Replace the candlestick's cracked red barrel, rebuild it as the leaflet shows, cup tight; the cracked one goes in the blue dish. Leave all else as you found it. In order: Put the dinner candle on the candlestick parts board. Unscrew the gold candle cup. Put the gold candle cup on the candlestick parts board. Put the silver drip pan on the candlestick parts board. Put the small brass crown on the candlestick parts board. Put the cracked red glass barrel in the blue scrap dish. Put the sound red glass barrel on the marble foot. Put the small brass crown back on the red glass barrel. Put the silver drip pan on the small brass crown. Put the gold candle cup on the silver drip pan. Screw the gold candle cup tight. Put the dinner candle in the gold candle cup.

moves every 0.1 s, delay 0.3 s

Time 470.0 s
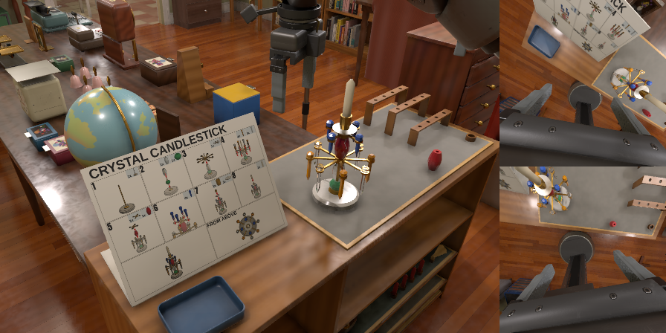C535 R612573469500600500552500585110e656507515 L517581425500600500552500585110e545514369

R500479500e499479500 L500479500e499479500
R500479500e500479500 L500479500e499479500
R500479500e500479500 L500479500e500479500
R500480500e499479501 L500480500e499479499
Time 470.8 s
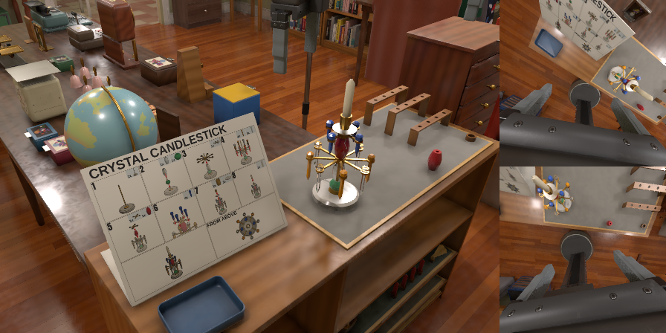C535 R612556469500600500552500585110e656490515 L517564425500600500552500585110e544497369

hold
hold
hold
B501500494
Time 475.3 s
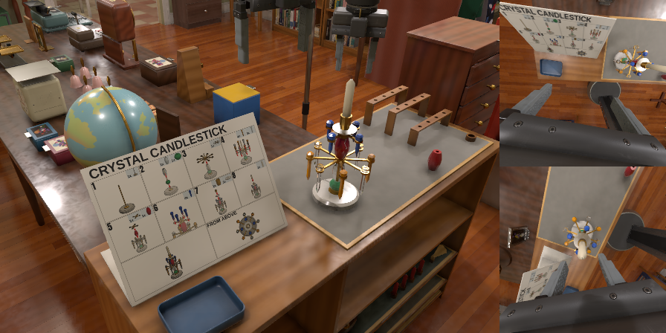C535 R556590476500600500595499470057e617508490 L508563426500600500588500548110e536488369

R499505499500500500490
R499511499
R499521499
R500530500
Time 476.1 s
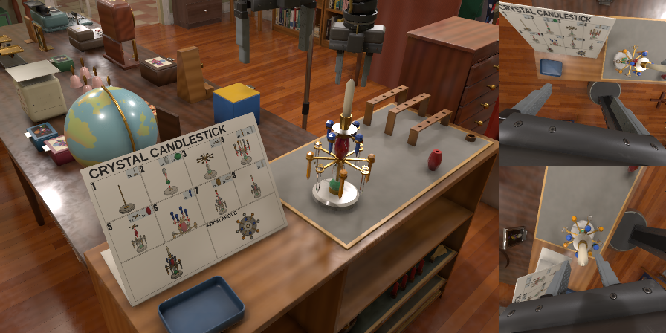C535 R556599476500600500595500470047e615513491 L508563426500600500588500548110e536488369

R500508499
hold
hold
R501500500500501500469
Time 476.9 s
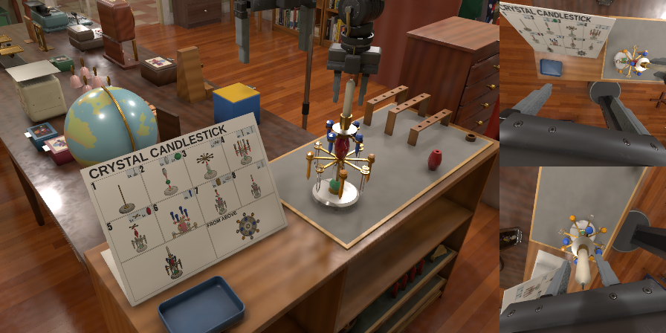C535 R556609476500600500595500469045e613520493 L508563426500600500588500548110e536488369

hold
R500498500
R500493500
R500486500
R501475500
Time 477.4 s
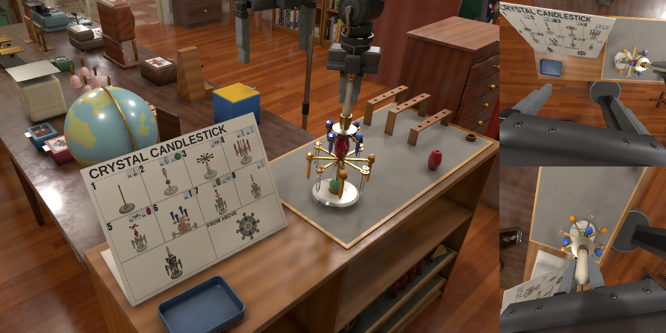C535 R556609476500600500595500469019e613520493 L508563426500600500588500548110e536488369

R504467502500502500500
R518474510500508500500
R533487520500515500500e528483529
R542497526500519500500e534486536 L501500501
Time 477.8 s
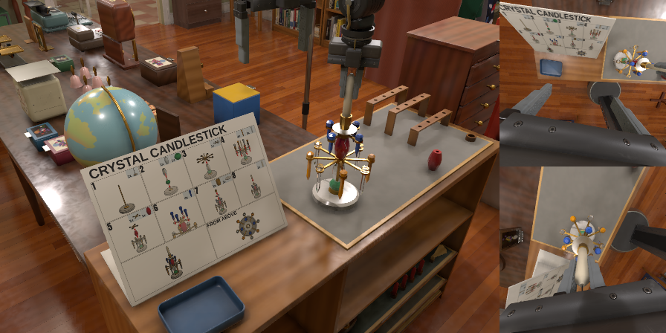C535 R556604476500600500595500469019e614517493 L508563427500600500588500548110e536488369

R544501527500520500500e535491536
R544503526500520500500
R543504525499519499500
R541507524499519499500
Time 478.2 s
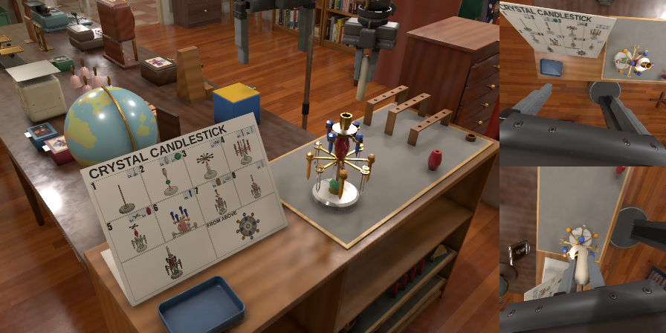C535 R567597482500600500588501453019e624510502 L508563426500600500588500548110e536488369

R541510524500520499500
R541513525500520500500
R541515525500519500500
R540518524500519500500
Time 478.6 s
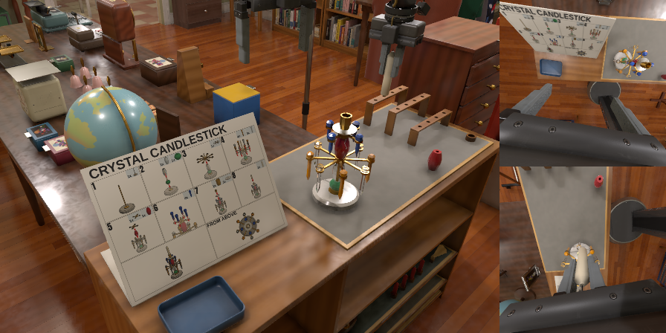C535 R584599492500600500572500431019e639510516 L508563426500600500588500548110e536489369

R539520523500520499500e533513522
R539521522500520499500e534514520
R539522522500520500500e536516519
R539522523500519500500e538517518
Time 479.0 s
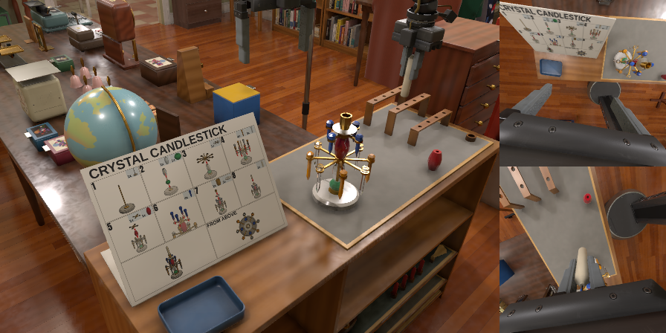C535 R601605502499600500550500413019e653515528 L508563427500600500588500548110e536489369

R539521524500519500500
R539521523500520500500
R539521523500520500500
R539522523500520500500
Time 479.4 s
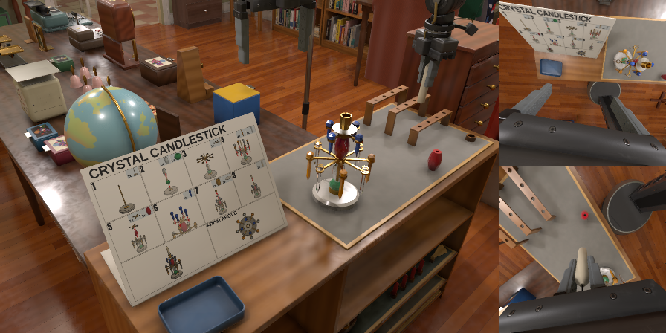C535 R617614511500600500524500403019e668522536 L508563426500600500588500548110e536488369

R539522523501519500500
R538521523501519499500
R539521523500520499500
R539521523500520500500
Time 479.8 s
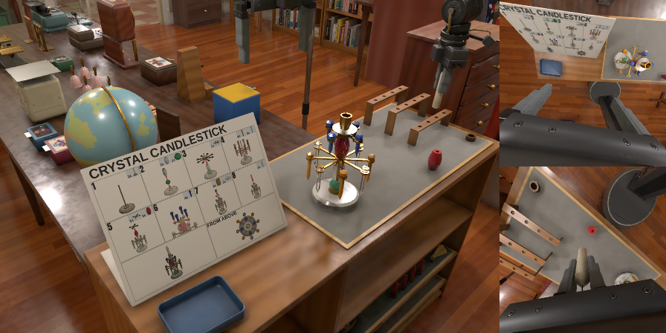C535 R633623521500600500496500400019e686530540 L508563427500600500588500548110e535488369

R539522523500520500500
R539521523500519500500
R538521523500519500500
R538521524501520500500
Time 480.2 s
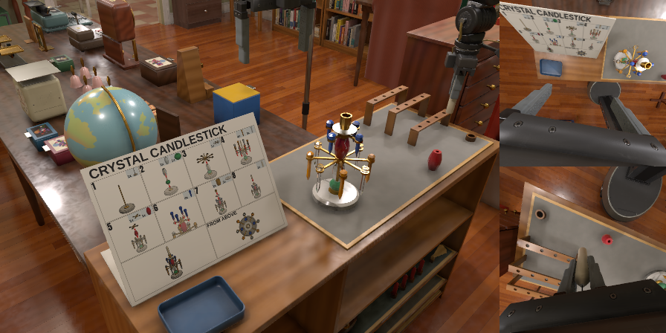C535 R649631530500600500469500405019e703538541 L508563427500600500588500548110e535488369

R538522523501520500500
R539522523501520500500
R538521522500519500500
R532522519500516500500
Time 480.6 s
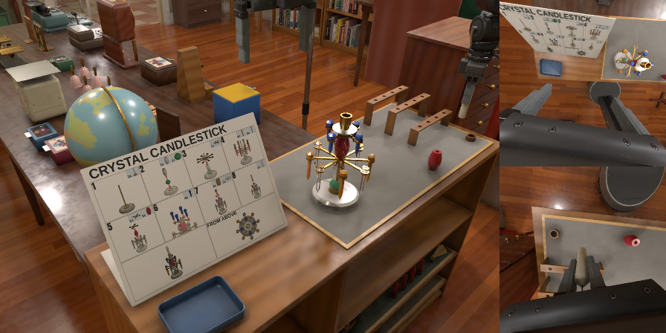C535 R665640539500600500444500417019e719546538 L508563427500600500588500548110e535488369

R524524515500512500500
R514526509501507500500
R506526504501504500500
R501522501e495512501
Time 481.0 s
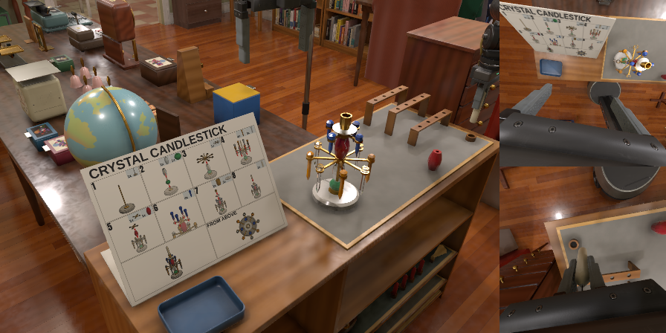C535 R680649548500600499424500435019e731551534 L508563427500600500588500548110e535488369

R500517500e496513501
R500509499
R500503500
hold
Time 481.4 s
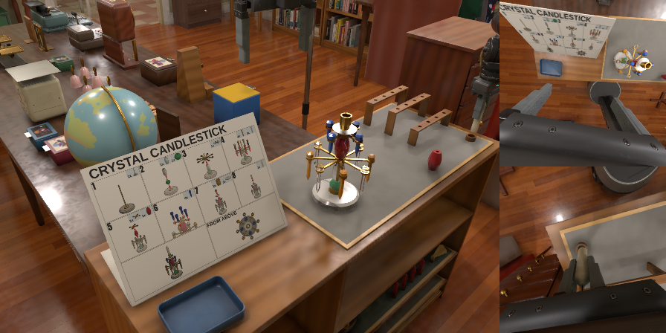C535 R684660550500600500420500440019e731555534 L508563427500600500588500548110e535488369

hold
hold
R500500501
R501502502
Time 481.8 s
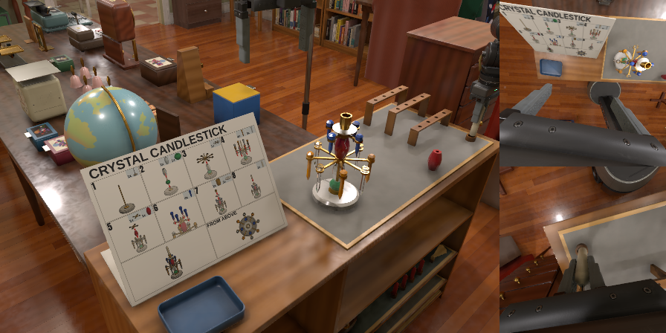C535 R684662550500600500420500440019e730557534 L508563427500600500588500548110e536488369

R501504503
R500505502
R500505500
R500505499
R500505500
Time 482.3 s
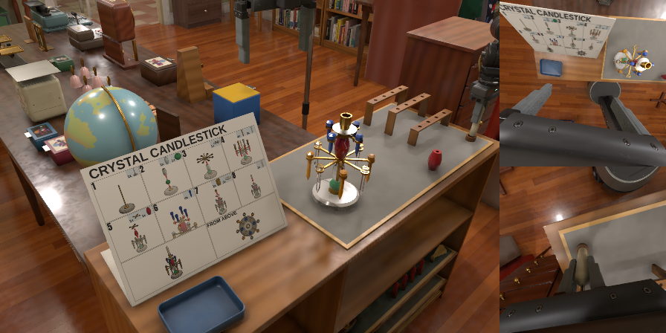C535 R684663551500600500420500440019e730557534 L508563427500600500588500548110e536488369

R500505500
R500505500
R500505499
R500504499
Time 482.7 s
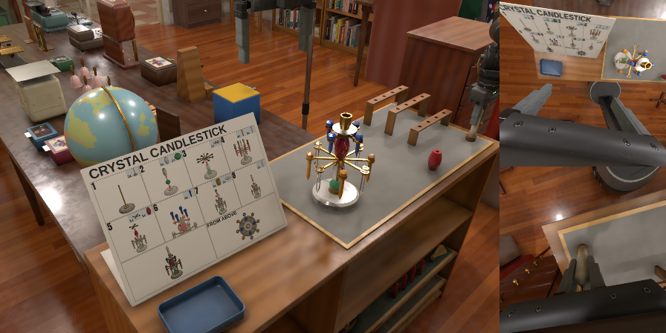C535 R684665551500600500420500440019e729558534 L508563427500600500588500548110e536488369

hold
R500500500
hold
hold
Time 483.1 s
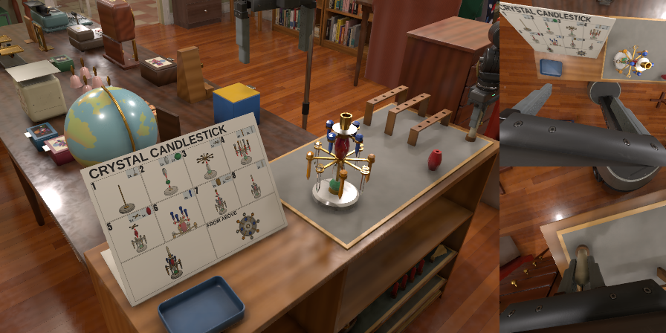C535 R684667551500600500420500440019e728558535 L508563427500600500588500548110e536488369

R500500500500500500529
hold
hold
hold
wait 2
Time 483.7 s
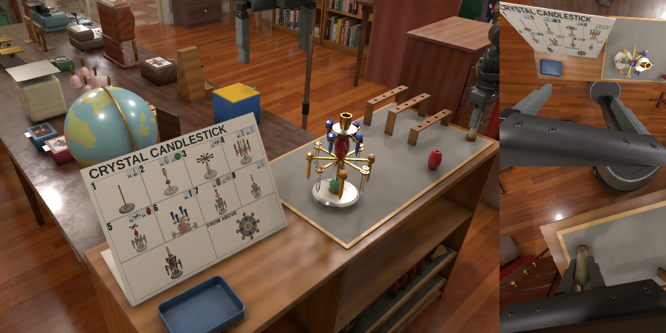C535 R684668551500600500420500440026e728559535 L508563427500600500588500548110e536488369

R500498500
R500492500
R500483500
R500469499
R499457499
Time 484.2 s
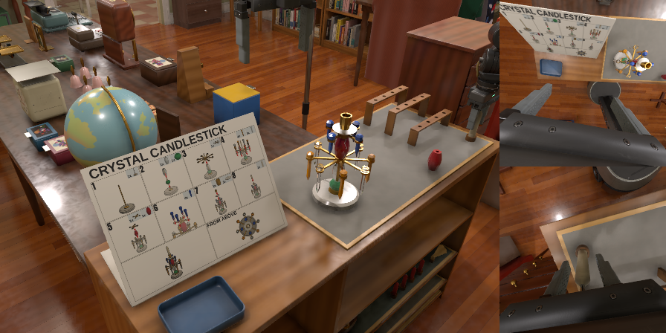C535 R684667551500600500420500440048e728559535 L508563427500600500588500548110e536488369

R497449497499502500500
R491450494499506499500
R481463488500512499500
R471476483500517499500
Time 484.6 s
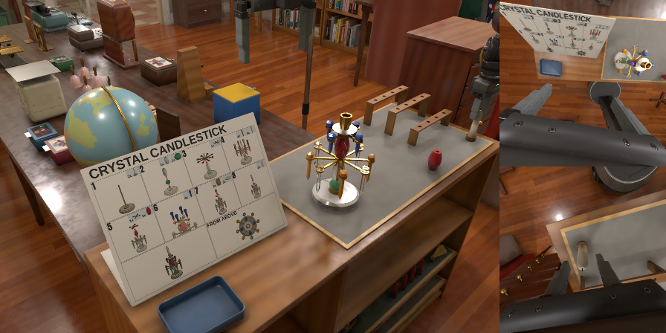C535 R684656551500600501420500440048e733555533 L508563427500600500588500548110e536488369

R467486480499520499500e475491512
R466488480499520500500e472490512
R467489480500520500500
R467489479500520500500e468488511
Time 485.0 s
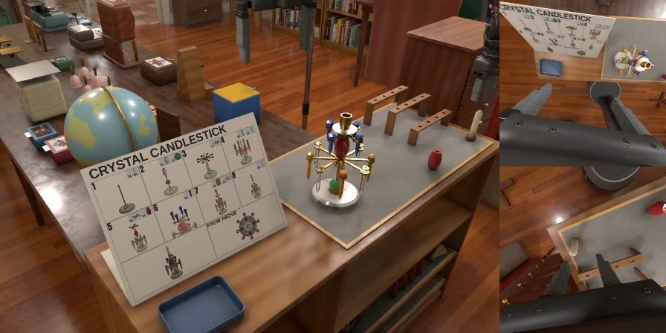C535 R677640547500600500412500453048e732552533 L508563426500600500588500548110e536488369

R467490479500520500500e465485510
R466489479499521500500e465486509
R467489479499521500500e462485506
R467489480500520500500e462483505
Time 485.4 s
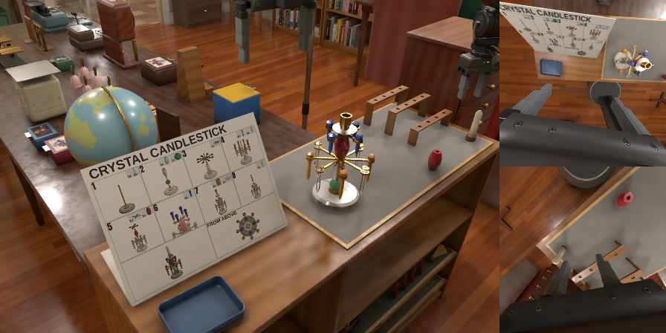C535 R663636539500600500402500479048e720548538 L508563426500600500588500548110e535488369

R467489480500520500500e460484503
R467488479500520500500e461486502
R467489479499520500500e462484500
R466489480500521501500e460483497
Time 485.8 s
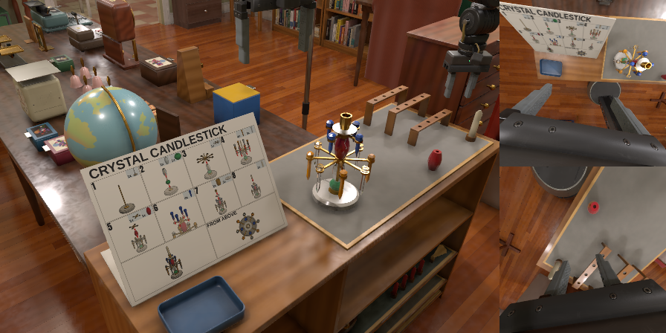C535 R650632531500600500400500508048e705541541 L508563427500600500588500548110e536489369

R467489480500521500500e461485496
R467489479500520500500e462489495
R467489480500520500500e462490493
R467489480500521500500
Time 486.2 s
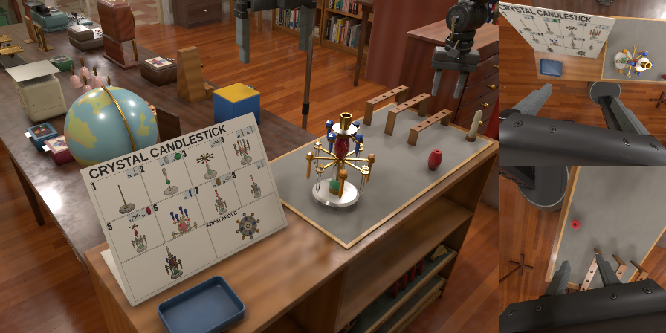C535 R636627523500600500407500536048e688535541 L508563427500600500588500548110e536489369

R467489480500521500500
R467489479499520500500
R467489479499520501500e465484484
R467489480500520501500e465481482
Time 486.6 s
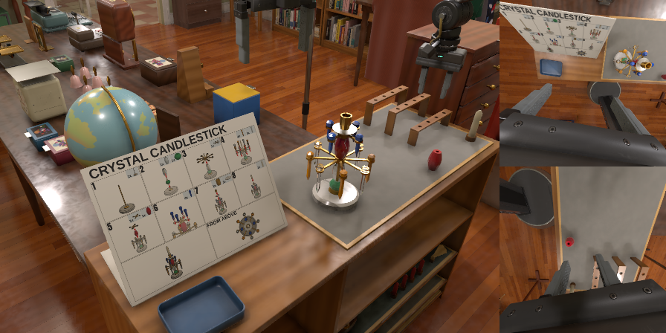C535 R622623515501600500421500561048e672530539 L508563427500600500588500548110e536488369

R467489480500520500500e466486482
R467490480500520500500e467495483
R467490480500520500500e469496483
R467491480500520500500e470496482
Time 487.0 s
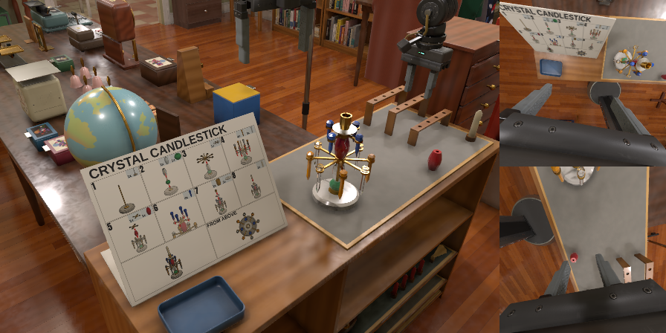C535 R609618507500600500441500581048e658525533 L508563427500600500588500548110e536488369

R467492480500520500500
R467494479500520501500
R467495479500520501500e471492475
R467496479500520500500e471491473
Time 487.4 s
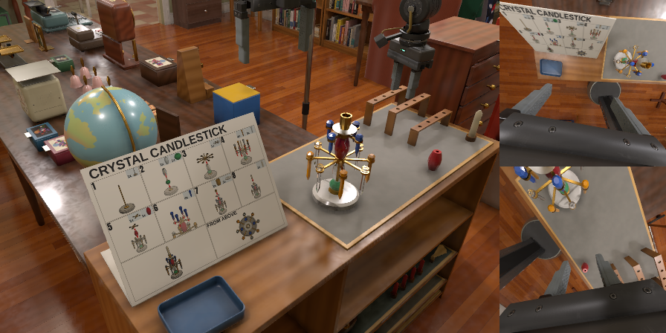C535 R595614499501600500467500594048e645523526 L508563427500600500588500548110e536488369

R465497479500520500500e470496472
R466498479500520500500
R466499480500520501500
R466500480500520501500
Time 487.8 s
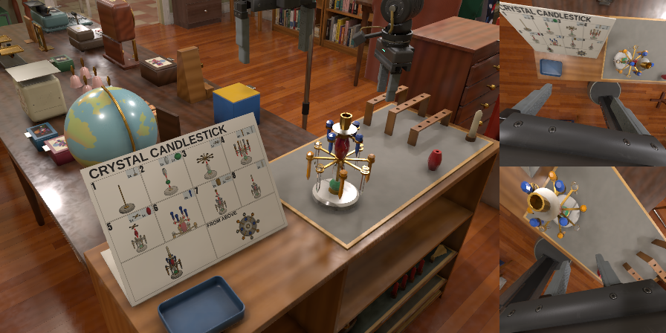C535 R581612491501600500495500600048e632520517 L508563427500600500588500548110e536488369

R467501480500520500500
R468500480500519500500
R474499484501515501500
R483500489501510501500
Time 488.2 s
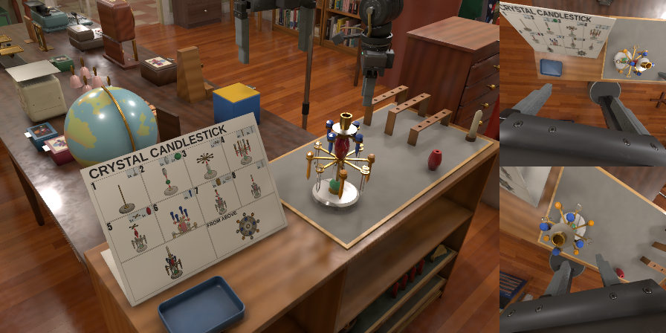C535 R567612483500600500523500597048e621523506 L508563426500600500588500548110e536488369

R492500495
hold
hold
R501500501500500500500
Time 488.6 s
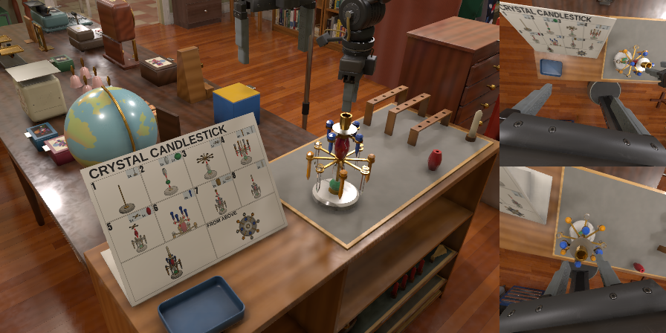C535 R556612476500600500544500590048e612526496 L508563426500600500588500548110e536488369

R500500500
R500503500
R500508500
R501517501
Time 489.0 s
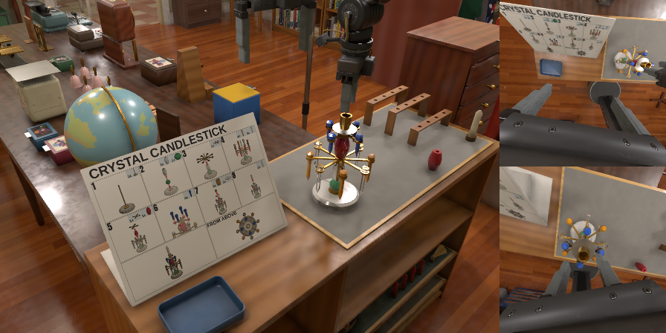C535 R556612476500600500545500590048e612526495 L508563427500600500588500548110e536488369

R501527501e498515503
R501528501
R500521500
R500512499
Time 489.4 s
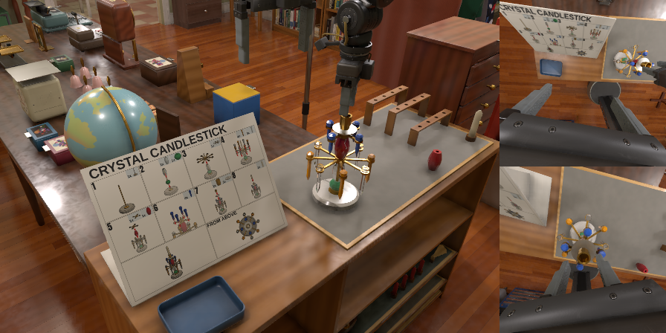C535 R556615476500600500545500590048e611528496 L508563426500600500588500548110e536488369

hold
hold
R501499500499500500474
hold
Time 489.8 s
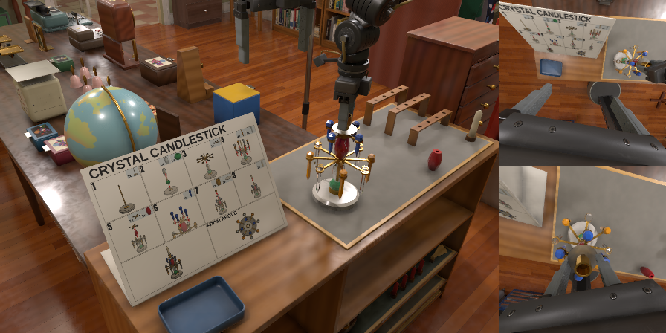C535 R556624476501600500545499589048e610534496 L508563427500600500588500548110e536489369

R500500501
hold
hold
R500500500500486500500
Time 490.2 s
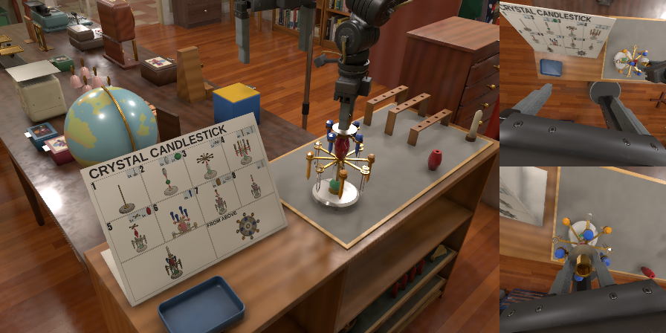C535 R556624476500600500545500589031e610534496 L508563426500600500588500548110e536489369

R500500500500463501500
R500500500500447501500e500485494
R500500500500442500500
R500500499501441500500
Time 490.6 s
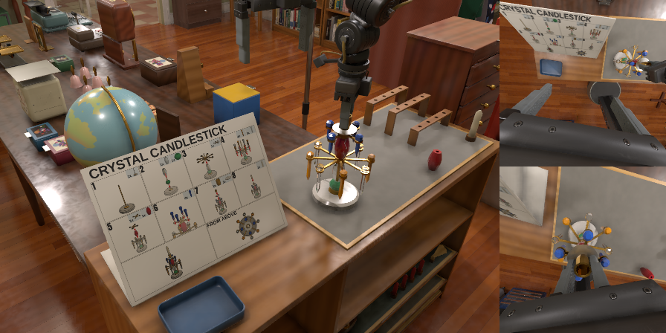C535 R556624476501600499539500592027e610534496 L508563426500600500588500548110e536489369

R500500499501440500500
R500500499500441500500
R500500499500440500500e500492495
R500500499500441500500e500497498
